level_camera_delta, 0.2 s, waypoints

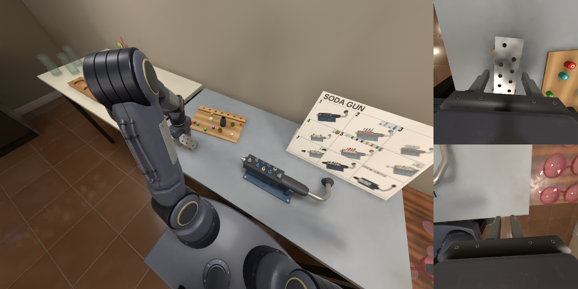R 513 437 -49, 0 100 0, 84 0 -54, 20. L -169 592 459, 0 100 0, 52 0 85, 72. Base. Head 33 54. Camera 620, 0 81 58, 100 0 0

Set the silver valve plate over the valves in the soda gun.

R500500500 L500500500501500500460 B500500500
